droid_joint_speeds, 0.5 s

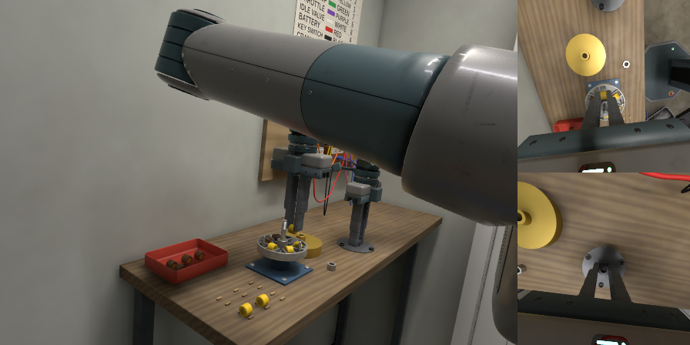R joints 100 69 -111 126 -94 78 -122, 466 -374 16, 0 0 -100, -3 -100 0, 24. L joints 102 1 -99 94 101 -80 0, 520 -119 100, 0 0 -100, -100 2 0, 14. Torso joints 573. Base. Camera 125 545 349, 60 -78 -18, -78 -62 9

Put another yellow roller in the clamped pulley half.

[0.00, 0.00, 0.00, 0.00, 0.00, 0.00, 0.00, 1.00, -0.03, 0.01, -0.02, 0.01, -0.02, 0.03, -0.02, 0.91, -0.001, 0.000, 0.000, 0.000]
